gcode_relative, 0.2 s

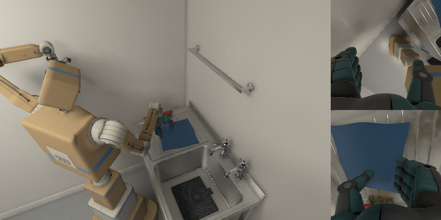R 544 -230 979, 12 -16 -98, -59 79 -20, 62, tips 0 -50 181, 43 38 184, 14 38 184, -14 38 184, -43 38 184. L 281 339 1447, 0 0 -100, 0 -100 0, 156, tips 0 97 180, 43 -93 183, 14 -93 183, -14 -93 183, -43 -93 183. Camera -364 -722 2098, 67 35 -66, 41 -91 -7

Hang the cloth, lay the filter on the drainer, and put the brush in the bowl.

T1 G91 G1 X-0.4 Y0.1 Z0.2 A0.0 B0.0 C0.0 S52.8
T1 M100 (thumb) 0.0 0.5 0.1
T1 M100 (index) 0.0 -1.9 0.1
T1 M100 (middle) 0.0 -1.9 0.1
T1 M100 (ring) 0.0 -1.9 0.1
T1 M100 (little) 0.0 -1.9 0.1
T2 G91 G1 X-0.4 Y-0.1 Z0.1
